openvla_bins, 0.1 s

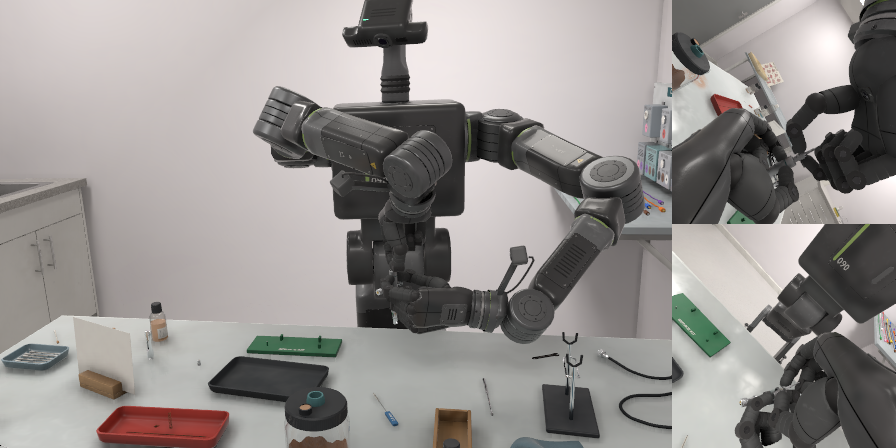R 94 71 981, 4 95 32, -8 -32 94, 0, tips 18 35 107, 19 55 108, 6 43 74, -10 40 66, -22 39 60. L 84 86 989, -71 -34 61, 69 -22 68, 0, tips 18 -36 106, 19 -55 108, 7 -45 62, -11 -43 55, -23 -42 51. Base. Camera 502, -4 -97 -24

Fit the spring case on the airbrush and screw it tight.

128 128 128 129 147 134 0 128 130 127 128 129 127 128 128 128 128 128 128 128 128 128 128 128 128 128 128 128 0 128 128 128 128 128 128 128 128 128 128 128 128 128 128 128 128 128 128
